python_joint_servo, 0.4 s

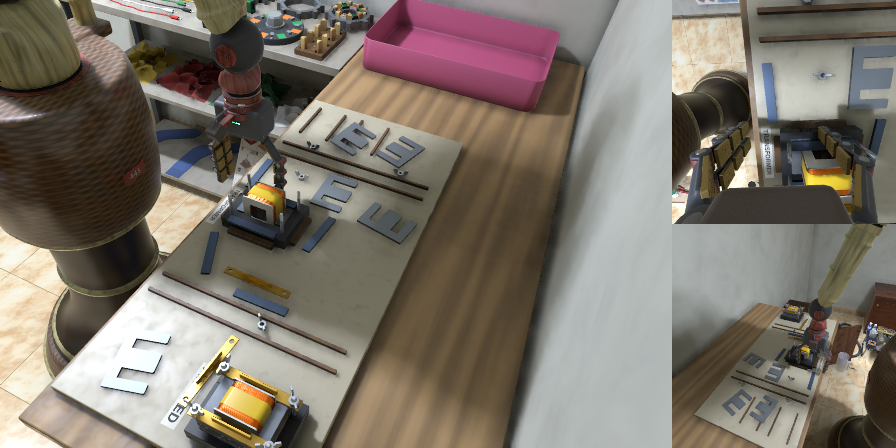R joints -8 12 42 108 0 18 -83, 451 57 51, 0 0 -100, 100 0 0, 106. Torso joints 260. Base. Camera 875 -547 692, -26 64 -72, 91 41 4
arm.servo_j([-0.131, 0.202, 0.734, 1.886, 0.008, 0.312, -1.446])
arm.gripper.move(0.106)
torso.move(0.260)
base.move(0.000, 0.000, 0.000)

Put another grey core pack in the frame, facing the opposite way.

arm.servo_j([-0.144, 0.162, 0.710, 1.906, 0.003, 0.356, -1.428])
